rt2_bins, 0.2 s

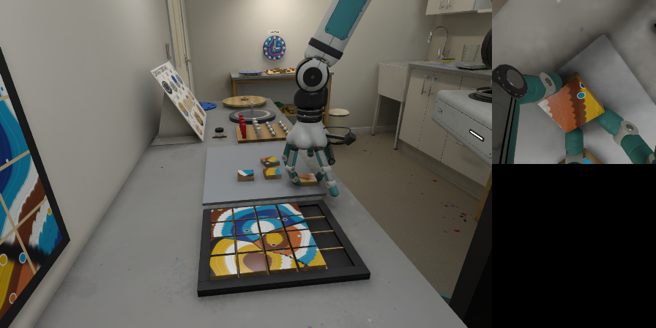R 469 42 27, 0 0 -100, 96 26 0, 47, tips 0 -31 148, 113 -37 129, 18 25 148, -19 26 147, -113 -37 129. Camera 451 714 364, 23 -88 -41, -97 -24 -4

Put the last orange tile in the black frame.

0 129 128 131 128 128 128 203 128 128 128 126 129 130 128 128 128 128 128 128 130 129 130
